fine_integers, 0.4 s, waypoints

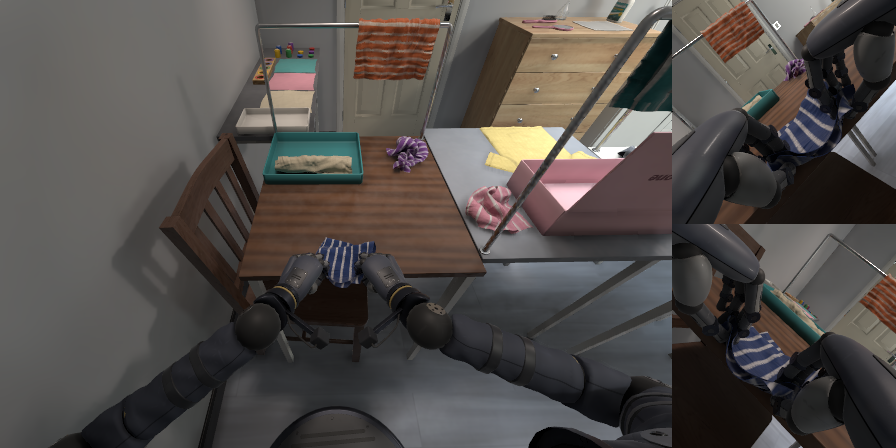R 455 -92 791, 48 18 -86, 80 31 51, 1, tips 16 42 122, 21 56 125, 4 60 124, -12 55 121, -28 58 109. L 460 8 791, 44 -24 -86, -76 42 -50, 0, tips 18 -48 120, 21 -60 125, 4 -60 125, -12 -58 121, -27 -60 109. Base. Head -4 48. Camera 129 -6 1346, 67 -5 -74, -7 -100 0
45513,-9179,79143,15703,22830,6232,145,1579,4163,12188,2060,5631,12470,433,5984,12420,-1228,5508,12134,-2751,5760,10947,46006,786,79099,-14234,24131,-6533,0,1755,-4775,11953,2124,-6036,12477,426,-6038,12455,-1243,-5771,12147,-2710,-5998,10927,0,0,0,-709,8385

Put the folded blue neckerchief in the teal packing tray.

45495,-9138,79792,15779,22911,6137,0,1757,5309,11673,2013,4786,12133,417,5601,12303,-1224,5519,12158,-2750,5638,10947,45976,730,79796,-14228,24118,-6540,0,1917,-6764,10915,2000,-4168,11790,434,-5258,12133,-1242,-5535,12146,-2710,-5799,10928,-1,0,-1,-711,8381
